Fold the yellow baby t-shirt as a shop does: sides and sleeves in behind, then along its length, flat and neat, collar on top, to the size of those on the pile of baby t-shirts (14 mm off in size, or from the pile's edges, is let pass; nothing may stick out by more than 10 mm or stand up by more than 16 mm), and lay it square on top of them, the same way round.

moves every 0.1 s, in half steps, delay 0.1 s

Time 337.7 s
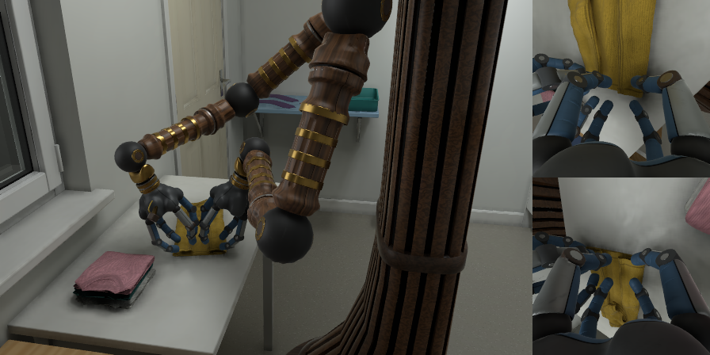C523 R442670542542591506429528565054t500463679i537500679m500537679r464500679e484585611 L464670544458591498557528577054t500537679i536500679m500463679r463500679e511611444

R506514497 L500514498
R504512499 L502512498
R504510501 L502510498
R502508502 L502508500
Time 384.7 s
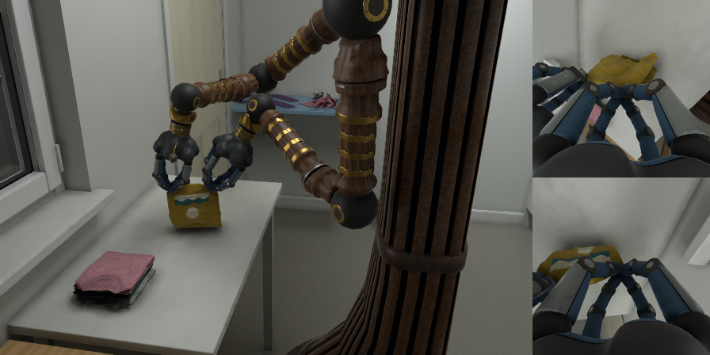C523 R429641572475597505428479566006t500486675i510499673m500511673r488502674e500577658 L460640574445584503556534576006t500515675i509502673m500489674r488497675e554621494

R492472477498506500500 L493474469498506500500
R492472475498504500500 L493474469498506500500
R490472475498506500500 L491472467496504501500
R488472476498506500500 L489472465496506501500
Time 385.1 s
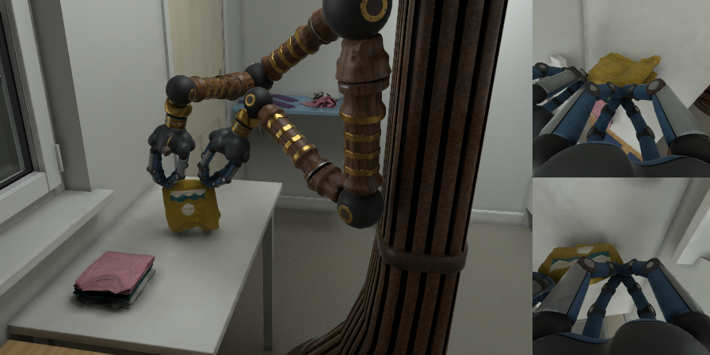C523 R427635567476597504431480570006t500486675i510499673m500511673r488502674e496576654 L458634568446584504559535573006t500515675i509502673m500489674r488497675e558621494

R490474473498506500500e475488480 L488474463498506500500
R490476471498506502500 L490476463498506500500
R490476473498506502500 L491478465498506500500
R490478475498508500500 L491480465498506500500
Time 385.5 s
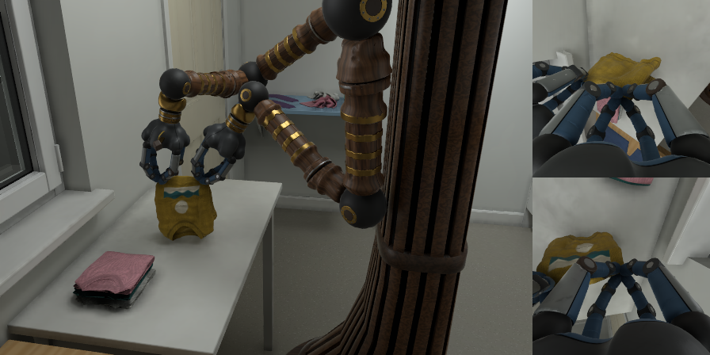C523 R424630561475597504435481573006t500486675i510499673m500511673r488502674e491574650 L455629560446584505563536569006t500515675i509502673m500489674r487497675e559621494

R488482476500508500500 L489482465498506500500
R490486475500506500500 L489486467498506500500
R490488475498506500500 L491488469498506500500
R492490477498506502500 L491490469498506500500
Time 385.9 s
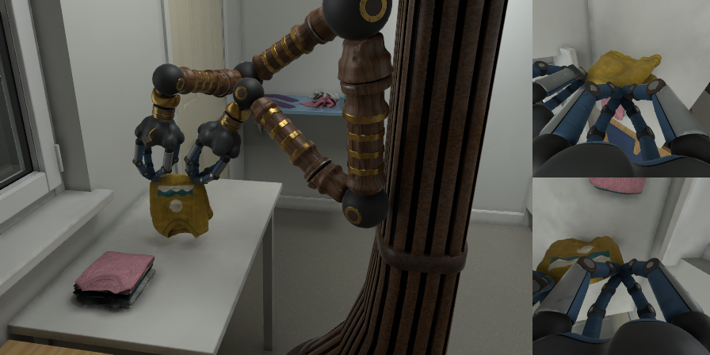C523 R421626556476597504439481577006t500486675i510499673m500511673r488502674e487573644 L452626553446584507566537565006t500515675i509502673m500489674r487497675e561620494

R493490479498504502500 L491490469
R493490479498504500500e483490482 L492492473498504500500
R491492479500506500500 L492492473498506502500
R493494481500506500500 L492494473500506502500
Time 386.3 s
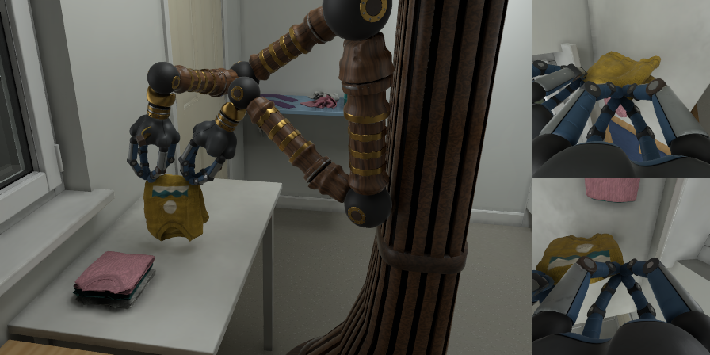C523 R419624552476597504442482579006t500486675i510499673m500511673r488502674e484573640 L450624547446584508569538562006t500515675i509502673m500489674r487497675e562620494

R493494483498504500500 L494494475500504500500
R495494483498504502500 L494496477498504500500
R495496483500504502500 L493496479
R496496484500504500500 L495498481500504500500
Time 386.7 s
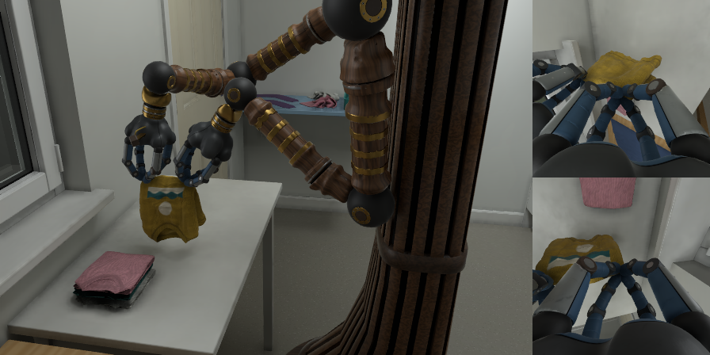C523 R417623548476597505445482582006t500486675i510499673m500511673r488502674e482572636 L448623542446584510571538559006t500515675i509502673m500489674r487497675e564620494

R496496488 L495498483
R499498494500502500500 L498498488
hold
hold
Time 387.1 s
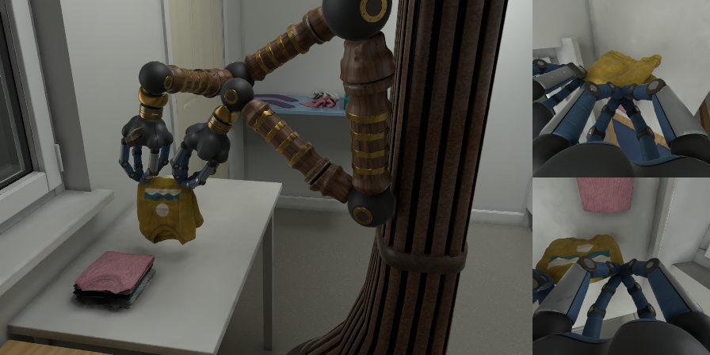C523 R416623546476597505447482583006t500486675i510499673m500511673r488502674e480572633 L447623539447584511572538558006t500515675i509502673m500489674r487497675e564620494

R502498500
hold
hold
hold
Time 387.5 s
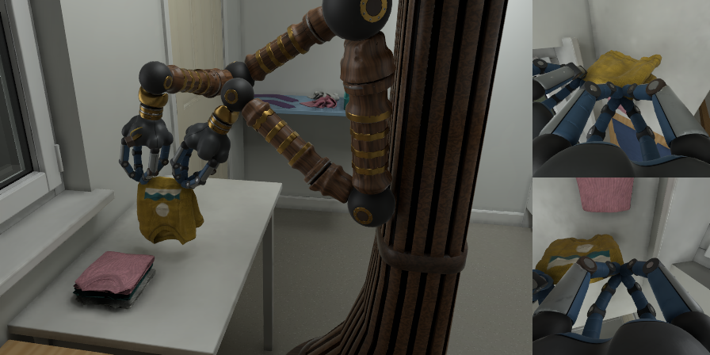C523 R416623546476597505447482583006t500486675i510499673m500511673r488502674e480572633 L447623539447584510572538558006t500515675i509502673m500489674r487497675e564620494

L502500502
hold
hold
hold
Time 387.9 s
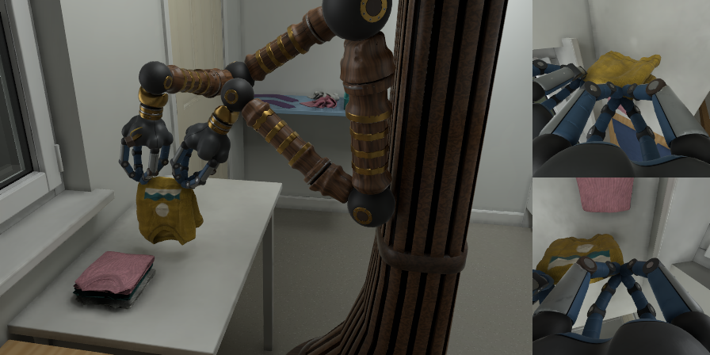C523 R416623546476597505447482583006t500486675i510499673m500511673r488502674e480572633 L447623540447584510572538558006t500515675i509502673m500489674r487497675e564620494

hold
hold
hold
hold
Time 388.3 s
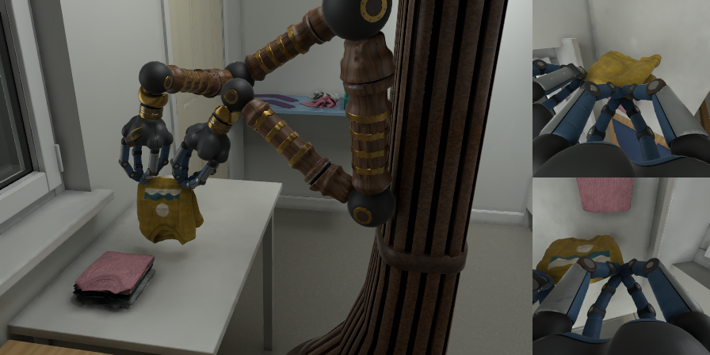C523 R416623546476597505447482583006t500486675i510499673m500511673r488502674e480572633 L447623540447584510572538558006t500515675i509502673m500489674r487497675e564620494

hold
hold
hold
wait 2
R502502500494500501500 L502500500494502501500
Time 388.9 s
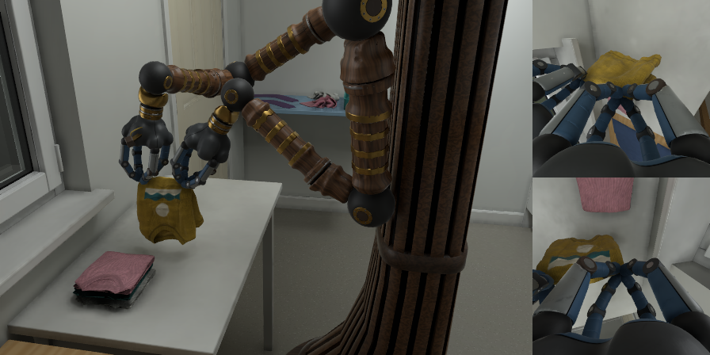C523 R416623546476597505447482583006t500486675i510499673m500511673r488502674e480572633 L447623540447584510572538558006t500515675i509502673m500489674r487497675e564620494

R502504502488500502500 L502502502488502502500
R503506504484500504500 L505506505486500502500t500494498
R503506506484500504500e529518528 L505508505484500504500t500494497
R503508506483500505500 L503508506483500505500i494498497m500508496
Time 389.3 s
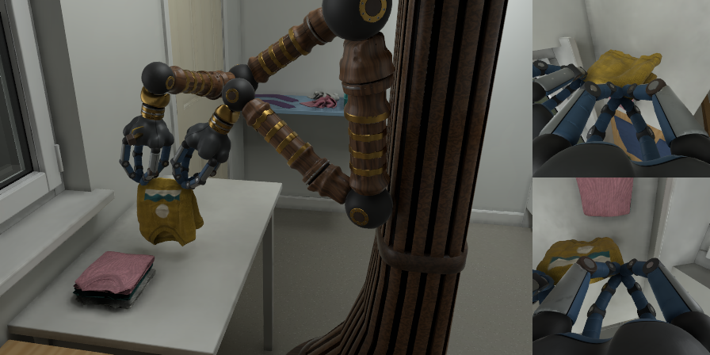C523 R416624546475597498447488584006t500486675i510499673m500511673r488502674e484575636 L447624540446584505572543555006t500514675i509502673m500489674r487497675e562620493

R503508506481500505500 L503510506480500503500t500494497r511503494
R503512506480500503500 L503510506480500503500
R503512506478500503500 L503512506481500505500
R503514508479500505500 L503512506479500505500i493498496m500509495
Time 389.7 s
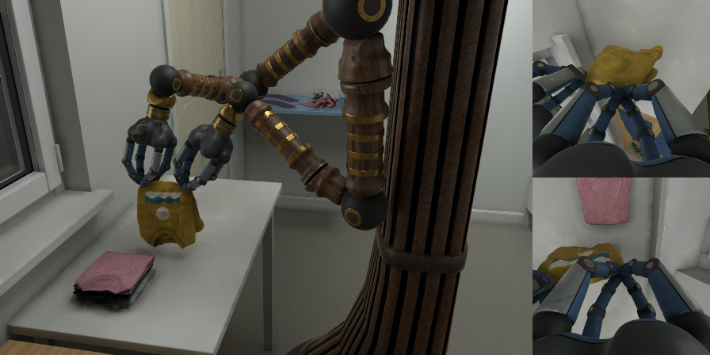C523 R416627547472595485447498585006t500486675i510499673m500511673r488502674e493581642 L447626541443582493570552548006t500514676i508502673m500489674r487497676e559621492

R503514510479500505500e553532526 L505514509478500503500t500493496
R506514511477500506500e555532526 L506516511478500503500r512503493
R506516513477500506500 L504516512477500506500
R504518514478500503500 L504516514479500505500
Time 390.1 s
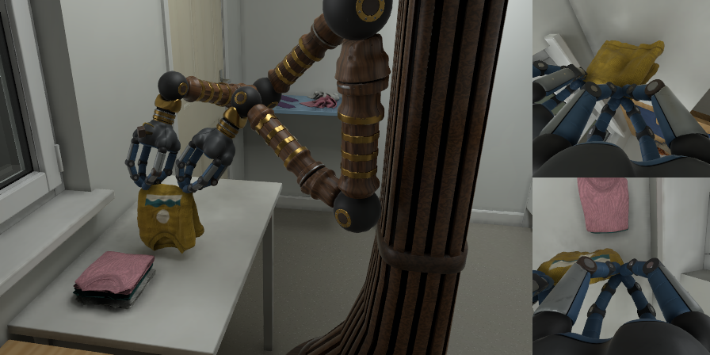C523 R417630548469590469447510584006t500486675i510499673m500511673r488502674e504588648 L447629542441578480568562539005t500514676i508502673m500489674r487497676e554622490

R504516514480500503500 L506518515480500503500
R506518515483498505500 L504520516482500503500
R507520517484500504500 L504520516486500502500
R505518519486500502500 L507518517488500502500
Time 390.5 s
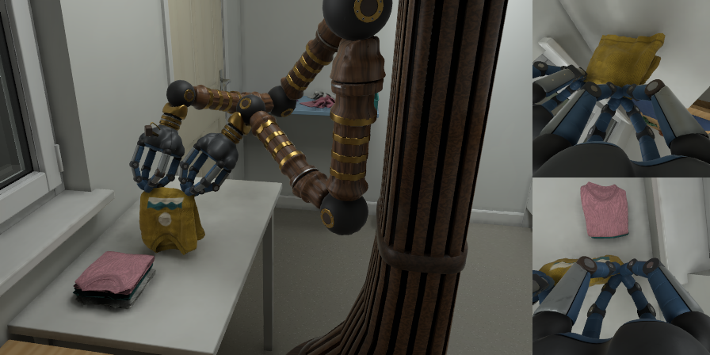C523 R417633551466583456446522581006t500486675i510499673m500511673r488502674e517596650 L448633546438572468566570528005t500514676i508502673m500489674r487497676e546622489

R505518521488500502500 L507518519488500502500
R505518521490500502500 L507518521490500502500
R507516519490500502500e531508507 L505518519492500501500
R507514519492500501500e528506510 L505516519492500499500
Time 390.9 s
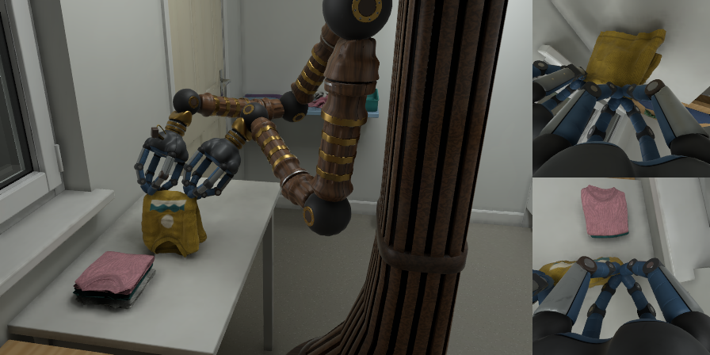C523 R418638556465578448446528579006t500486675i510499673m500511673r488502674e527600651 L449637550437567461564573522005t500514676i508502673m500489674r487497676e536622488

R507514517494500501500e525506506 L507514517494500499500
R505514517494500501500e521506503 L505512517496500501500
R507512517494500501500e519504503 L504512516496500501500e480494513
R504510516 L506510515496500501500e493498517
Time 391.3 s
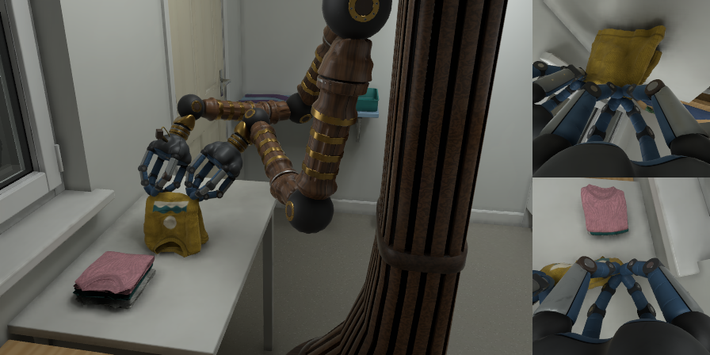C523 R419641560464574444446532577006t500486675i510499673m500511673r488502674e533602653 L450641555436564458564575518005t500514676i508502673m500489674r487497676e526620488

R504508514498500500500 L508508515498500500500e498498516
R506508511498500500500 L504508512498500500500e498498514
R505506509498500500500 L503506510e498498512
R503504506 L503504506
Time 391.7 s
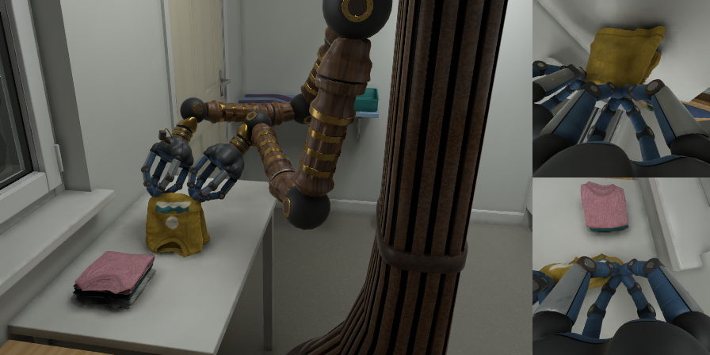C523 R420643564463573442445534577006t500486675i510499673m500511673r488502674e537603653 L451643558436563456563576516005t500514676i508502673m500489674r487497676e526620492

L502500500
hold
hold
hold
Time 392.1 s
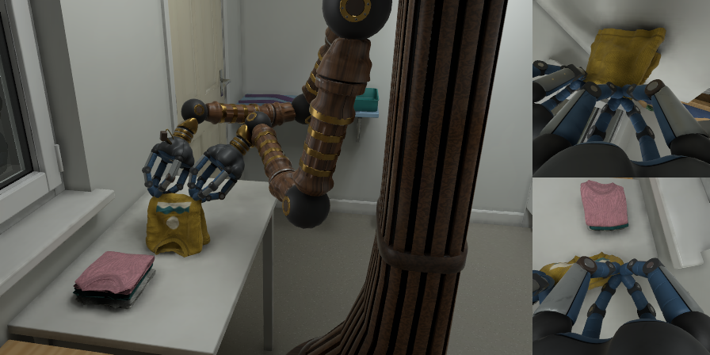C523 R420644565464572441445534576006t500486675i510499673m500511673r488502674e538603654 L451644559436563456564576515005t500514676i508502673m500489674r487497676e526620493

hold
hold
L501498496
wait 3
L502498498498500500500
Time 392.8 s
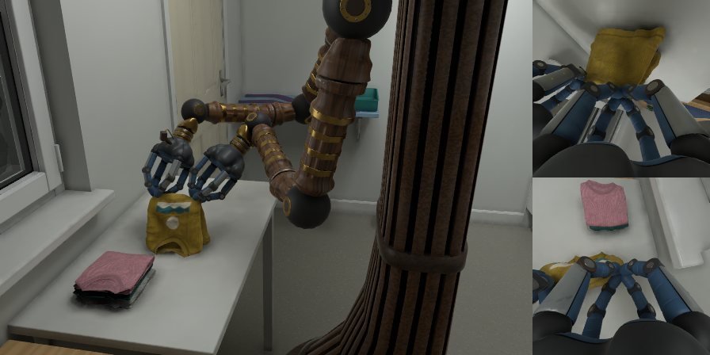C523 R420644565464572441445534576006t500486675i510499673m500511673r488502674e538603654 L451643559436563456564576515005t500514676i508502673m500489674r487497676e526620492

hold
hold
hold
R503500504 L503500504
R504500512498500502500 L504502512e498498512
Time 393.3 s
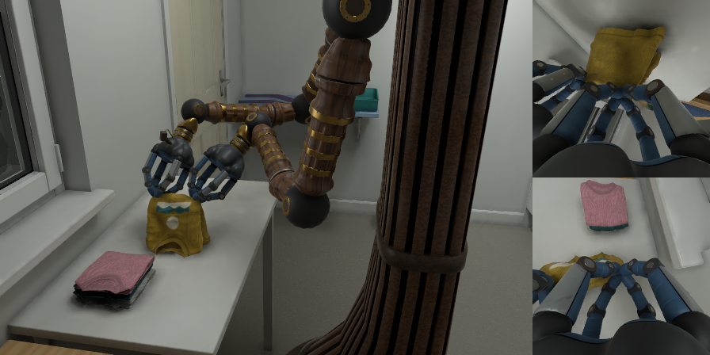C523 R420644565464572441445534576006t500486675i510499673m500511673r488502674e538603654 L451643559436562455564576515005t500514676i508502673m500489674r487497676e526620493

R506502515 L504502516e503498518
R507504519 L507504519e501498520
R507504521 L505504519498500502500e497496521
R505506521 L505506521e497496523
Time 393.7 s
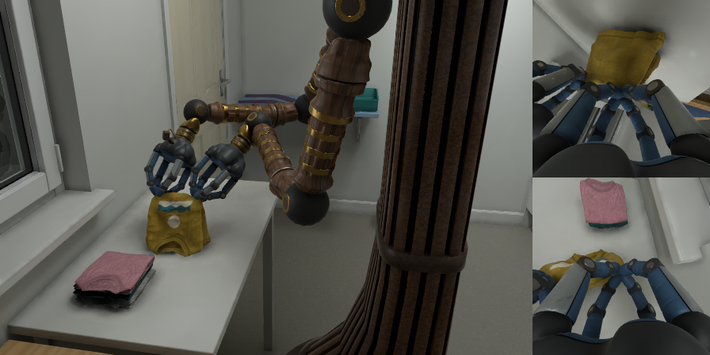C523 R421645568463571441445535576006t500486675i510499673m500511673r488502674e541603655 L451644562436562455564576515005t500514676i508502673m500489674r487497676e526619496

R506508523498500498500 L508506523e496494525
R508508525 L508508525500502500500e496494525
R508508527498500500500 L508510527e494494527
R508510527 L508512527498500500500e494492529
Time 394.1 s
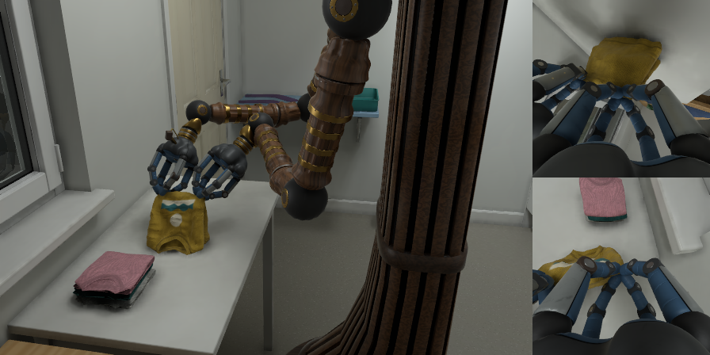C523 R422646574463571440445536576006t500486675i510499673m500511673r488502674e544603657 L452646568435561454563577514005t500514676i508502673m500489674r487497676e525618501

R507512529498498500500 L506512527e492492529
R506514527 L506512527e490492528
R506516525500500500500 L508514525
R507516521 L508514523
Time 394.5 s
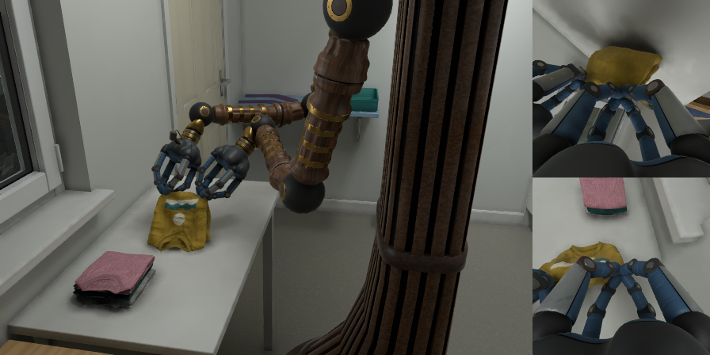C523 R423649581463570439445537575006t500486675i510499673m500511673r488502674e547602658 L454649575435560453563577513005t500514676i508502673m500489674r487497676e524617507

R507514521 L505516519
R507514519 L507516519
R505514517 L507514517
R504514516 L504512516
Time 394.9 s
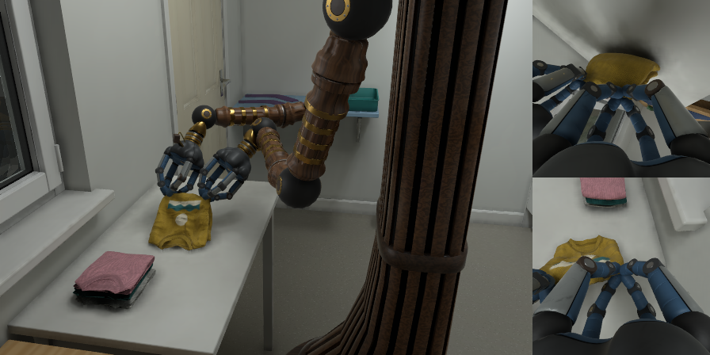C523 R424653586463570439445537575006t500486675i510499673m500511673r488502674e550603659 L455653580435560453563577513005t500514676i508502673m500489674r487497676e522615511

R504512514 L504512512
R503510510 L503510510
L503504504
R504500499 L502500500500500500500
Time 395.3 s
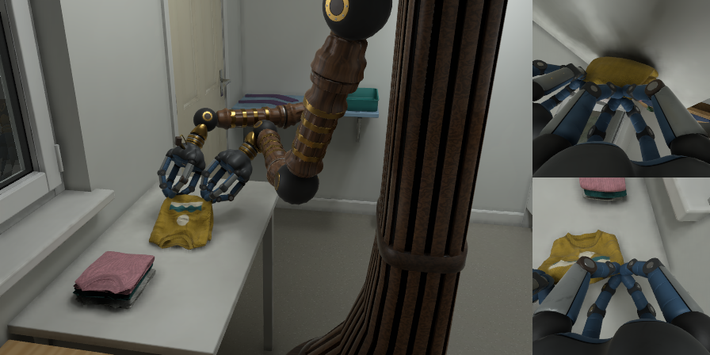C523 R425656589463570439445537575006t500486675i510499673m500511673r488502674e551603659 L455656583435560453563577513005t500514676i508502673m500489674r487497676e521614513

hold
R502498498
hold
hold
hold
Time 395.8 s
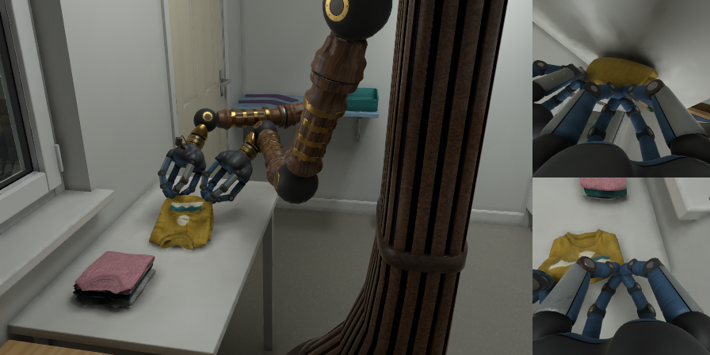C523 R425656589463570439445537575006t500486675i510499673m500511673r488502674e551603659 L455656584435560453563577513005t500514676i508502673m500489674r487497676e521614514

R503504504 L503504504
R504512512e501496506 L503512510
R504516516502500500500 L504516516502500500500
R505518517504500499500 L507520517504500497500
R506522515506500499500 L505522517508500499500
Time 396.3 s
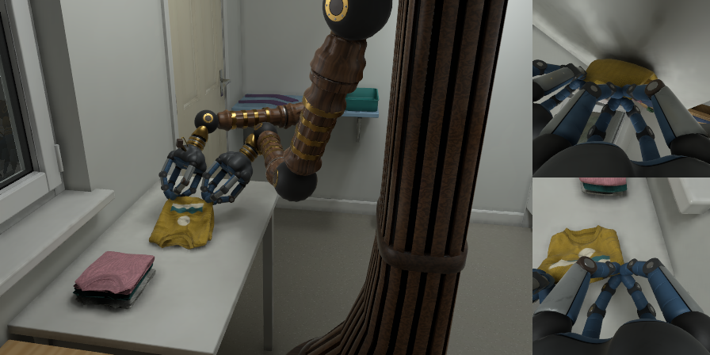C523 R425659592463570439445536575006t500486675i510499673m500511673r488502674e552602660 L456658586435561453563577513005t500514676i508502673m500489674r487497676e520613516

R506524515508500499500 L504522516510502498500
R504524514512500498500 L506524513510502497500
R504526514514500498500 L506526513512500498500
R503524510512500498500 L503524510514500498500
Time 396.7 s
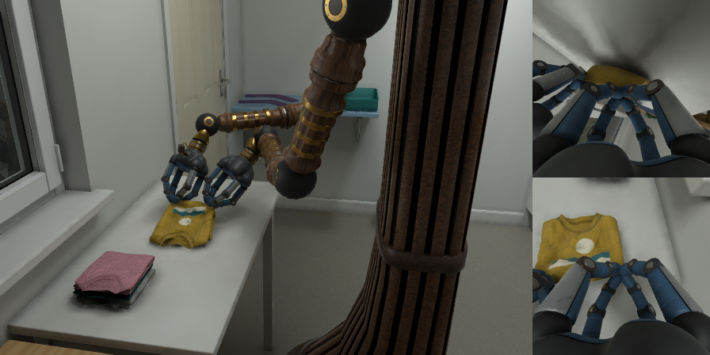C523 R426664596464574443445532577006t500486675i510499673m500511673r488502674e552602660 L457664590436564457564575517005t500514676i508502673m500489674r487497676e520613517

R503520508512500498500 L503520506514500496500
R503516504512502498500 L503516504512500498500
R502514502512502498500 L502514502510500498500
R502510500510500498500e487494506 L502510500510502498500
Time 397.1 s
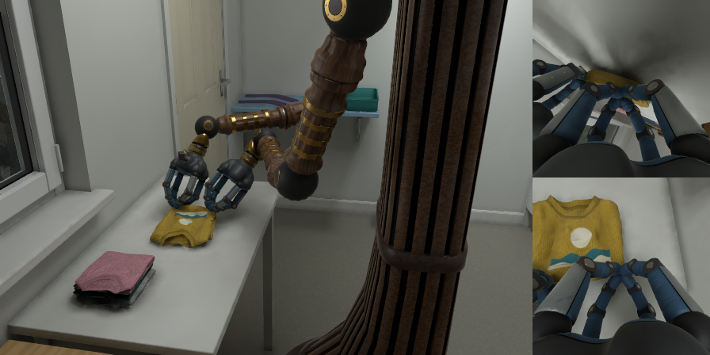C523 R426670598465579450446526580006t500486675i510499673m500511673r488502674e551602661 L457669592438569463565572524005t500514676i508502673m500489674r487497676e521613516

R502506500506500499500 L502506498508500499500r511503494
R502502500504500499500t500502499i499501500m500497499r504498498 L502504500504500499500t500497498i498498498m500504497r507503496
R500500500t500495502i508501504m500506503r495498502 L500500502t500503501i507498503m500496502r498503501
R498500502t500490503i514501506m500512505r488498504 L498498502t500510503i515498505m499487504r489503503
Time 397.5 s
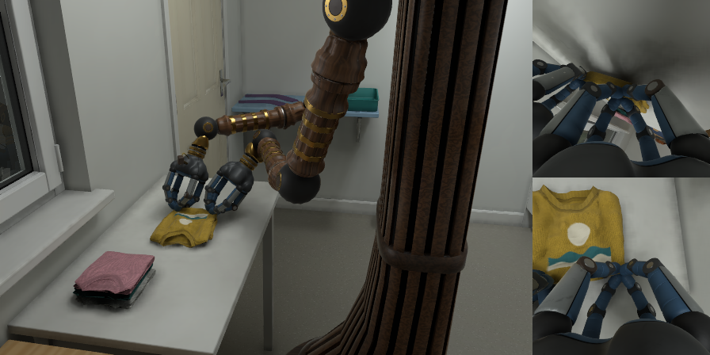C523 R426672599466582454446523581006t500486675i510499673m500512674r488502674e550601661 L457671593438571467566570528006t500514676i509502673m501489675r487497676e522614514

R499498504t500492503i512501505r489499504 L498496502t500507503i512499505m499490504r490502503
R499494504t500491502i511501503m500511503r489500503 L499494504t500510502i513500503m500488502r486501502
R499492504t500497501i505500501m500505501r495500501 L499492506t500503500i505500501m500496501r495500501
R499492504t500494500i507500500m500507500r494500500 L499490506t500506499i508500500m500493500r493500500
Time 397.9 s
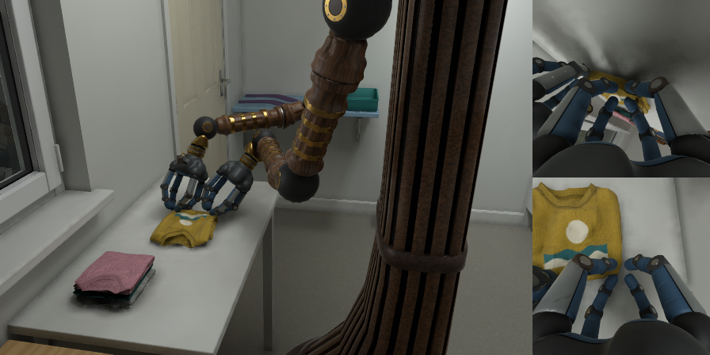C523 R426672600466582454446523581028t500475679i523500679m500524678r476500678e549600662 L457671594438571467566570528028t500524679i523500678m500477678r477500678e522614515

R499490504t500498500i503500500m500503500r498500500 L501488506t500502499i503500500m500497500r498500500
R499486504t500495500i506500500m500506500r494500500 L501486506t500506500i507500500m500493500r494500500
R499482504t500498500i503500500m500503500r497500500 L499482506t500503500i503500500m500496500r497500500
R499482504t500495500i505500500m500505500r494500500 L499480504t500505500i506500500m500494500r495500500
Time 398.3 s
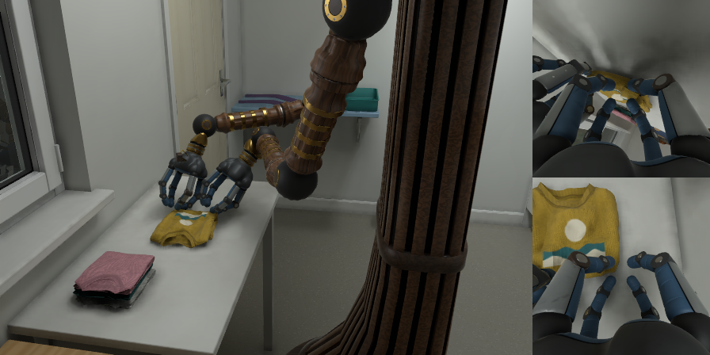C523 R425670601466582455446522581039t500470679i529500679m500529679r471500678e549600663 L456669596438571467566570527039t500529678i529500678m500471678r471500679e521613517

R500484502i504500500 L498482502r496500500
R500488500 L500490500
hold
R502498498
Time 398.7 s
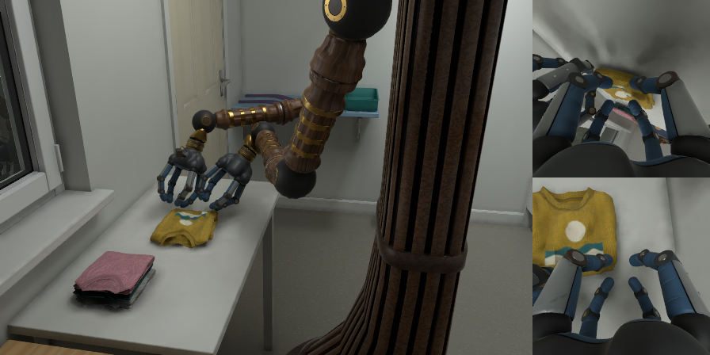C523 R425667602466582454446523581049t500466679i534500679m500534679r465500678e549599664 L456665597438571467566570528049t500534678i535500678m500466678r466500679e520613518

hold
R502498498t500499500i501500500m500502500r499500500 L501498496t500501500i501500500m500499500r499500500
R499494494502500500500 L501494494502500500500
R498490490506500499500 L500490490506500499500
R498486486508500499500 L498488486508500497500
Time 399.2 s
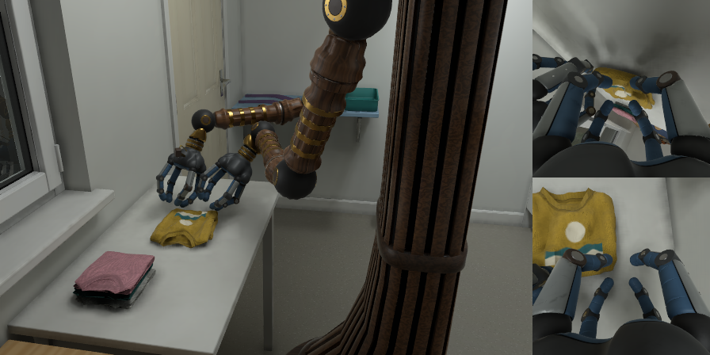C523 R424666602466583455446522581051t500465679i535500679m500536679r464500679e548599664 L456665596438572468566570528051t500535678i536500679m500465679r465500679e520613517

R496484486510500498500 L498488484510500497500
R495484483510500498500 L499488480510500497500
R495484479512500498500e468488503 L499486478510500497500
R494486477514500496500 L496486476512498496500
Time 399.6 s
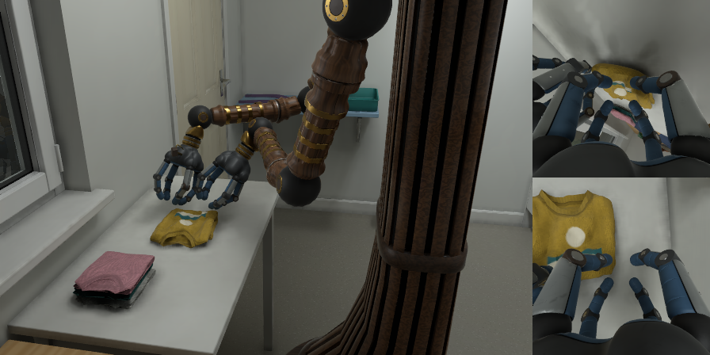C523 R423663599467586461447517583052t500465679i536500679m500536679r464500679e544598664 L455663593441576473568565533051t500535678i536500679m500464679r464500679e522615512

R492486475514500496500 L496486474514498498500
R492486473514500498500 L497488470514500496500
R491486469514500498500 L495488468514500496500
R491488467514500498500 L495490466514498496500
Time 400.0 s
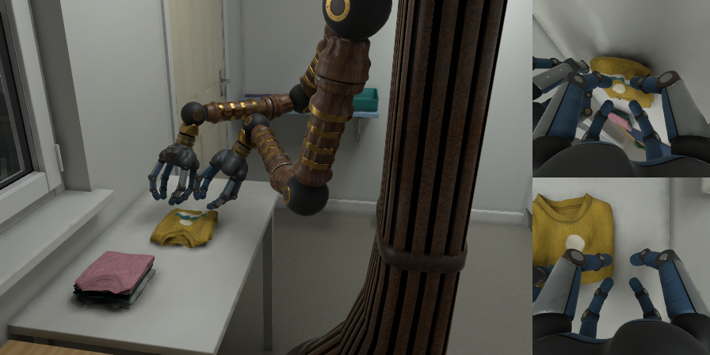C523 R421661594469590470447509584052t500464679i536500679m500536679r464500679e536596663 L454660588443580481570559540051t500535678i536500679m500464679r464500679e526618504

R491492465516500498500 L497492464514498496500
R490494463516500498500e447488484 L496494462514500496500
R490496461516500498500e445486482 L494496458514500496500
R490498459516500498500 L494498458516500496500
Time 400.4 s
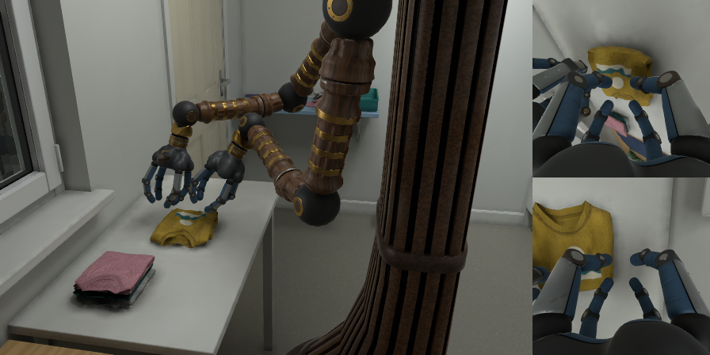C523 R419660587472594481447501585052t500464679i536500679m500536679r464500679e526594660 L453659580447584489572552546051t500535678i536500679m500464679r464500679e532620496

R489498457516500498500 L496500458516498496500
R489500457516500498500 L495502456514498496500
R489504457514500498500 L493504455514500496500
R489506457514500498500e448488463 L493504457514500496500
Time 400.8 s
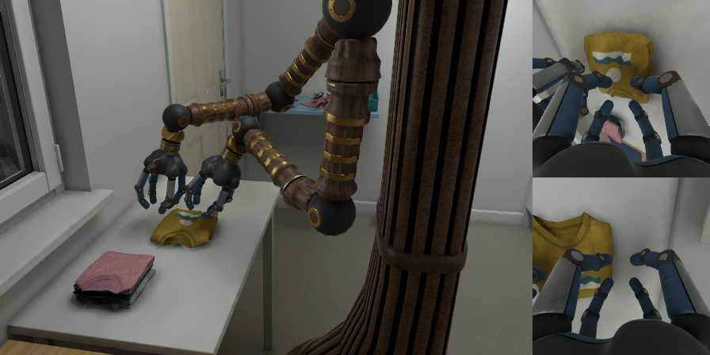C523 R416660579474596492447493584052t500464679i536500679m500536679r464500679e515592654 L451659572450587498573544552051t500535678i536500679m500464679r464500679e540622488

R489506457514500498500e448486463 L496506458512500498500
R490506459512500498500e454488461 L496508458512500498500
R492508461512500498500e459490460 L496508460512498496500
R492508463510500500500e462492461 L495506464510498497500
